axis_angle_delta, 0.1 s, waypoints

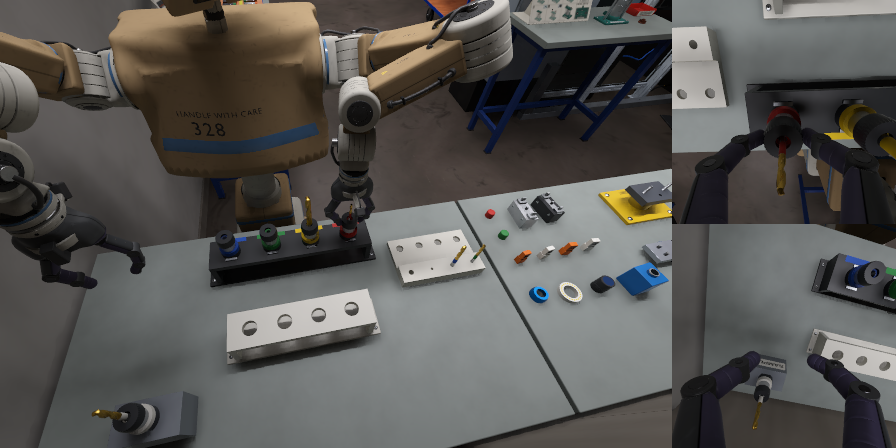R 417 -210 291, 0 0 -100, -21 98 0, 50, tips 0 -34 146, 0 33 147. L 273 226 149, -1 0 -100, 1 -100 0, 34, tips 0 25 145, 0 -26 146. Base. Camera 702 96 738, -58 13 -81, 19 98 2

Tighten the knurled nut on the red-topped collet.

right position: 0.0 0.1 0.0; rotation: -0.48 -0.25 -0.84 0.4; gripper: 5.1; thumb: 0.0 0.0 0.0; index: 0.0 0.1 0.0
left position: 0.0 0.1 0.1; rotation: 0.00 0.00 -1.00 24.7; gripper: 1.9; thumb: 0.0 -2.6 -1.1; index: 0.0 3.9 -1.9
base: 0.0 0.0 0.0
